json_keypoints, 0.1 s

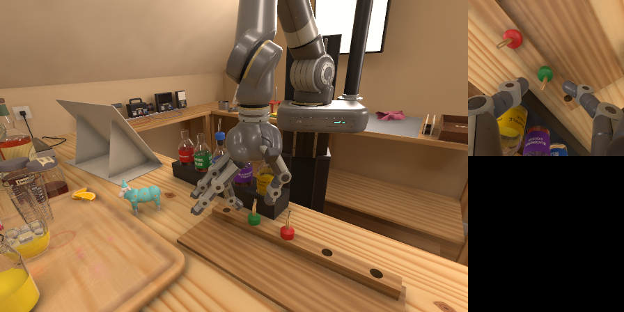R 517 -122 96, 0 0 -100, 44 -90 0, 49, tips 0 -38 176, 30 125 157, 0 35 178, -30 125 157. Base. Camera 947 -42 373, -89 -25 -37, -26 97 -3
{"arm": {"points": [517.1, -121.5, 215.7, 501.8, -90.8, 95.6, 532.2, -153.1, 95.8], "thumb": [0.0, -37.8, 176.2], "index": [30.3, 124.8, 156.7], "middle": [0.0, 34.8, 178.5], "ring": [-30.3, 124.6, 156.8]}, "base": [0.0, 0.0, 0.000]}

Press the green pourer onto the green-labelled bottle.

{"arm": {"points": [516.7, -121.1, 186.1, 506.6, -100.6, 66.0, 527.1, -142.7, 66.3], "thumb": [0.0, -25.0, 176.2], "index": [30.3, 125.5, 156.8], "middle": [0.0, 22.0, 178.5], "ring": [-30.3, 124.2, 157.0]}, "base": [0.1, 0.0, 0.000]}
